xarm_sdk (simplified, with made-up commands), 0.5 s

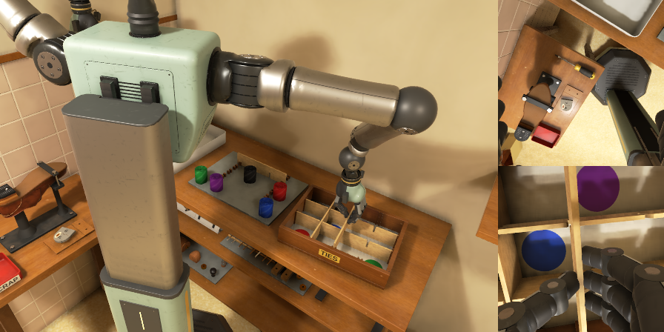R 267 -552 114, 5 -16 -99, -32 -94 13, 0, tips 0 -9 144, 23 7 146, 0 7 146, -23 7 147. L 372 372 507, 0 0 -100, 0 -100 0, 126, tips 0 76 145, 23 -74 147, 0 -74 147, -23 -74 147. Base. Camera -703 -396 951, 80 16 -58, 22 -97 4
right.set_servo_cartesian([267.2, -552.2, 113.7, 172.4, -5.8, -18.2])
right.set_gripper_position(0)
right.move_thumb(0.0, -9.2, 144.0)
right.move_index(23.0, 7.4, 146.1)
right.move_middle(0.0, 7.0, 146.2)
right.move_ring(-23.0, 6.7, 146.5)
left.set_servo_cartesian([372.5, 371.7, 507.2, 180.0, 0.1, 0.0])
left.set_gripper_position(850)
left.move_thumb(0.0, 75.7, 144.9)
left.move_index(23.0, -74.1, 146.5)
left.move_middle(0.0, -74.1, 146.5)
left.move_ring(-23.0, -74.1, 146.5)
base.move(0.0, 0.0, 0.0)

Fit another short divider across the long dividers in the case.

right.set_servo_cartesian([266.6, -550.4, 124.6, 171.6, -2.9, -18.2])
right.move_thumb(0.0, 19.6, 124.4)
right.move_index(23.0, -9.6, 138.1)
right.move_middle(0.0, -9.3, 137.8)
right.move_ring(-23.0, -9.7, 138.2)
left.set_servo_cartesian([372.3, 371.7, 507.2, 180.0, 0.1, 0.0])
